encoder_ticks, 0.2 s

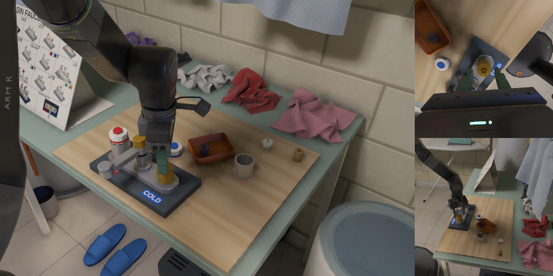R joints -29 42 96 0 41 79, 490 165 110, 1 0 -100, -76 -65 -1, 48. Torso joints 484. Base. Camera 119 -284 619, 59 52 -61, 66 -75 1
1718,2528,3145,2047,2513,2942,48,484,0,0,2048

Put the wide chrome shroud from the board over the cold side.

1738,2524,3120,2048,2542,2832,63,484,0,0,2048
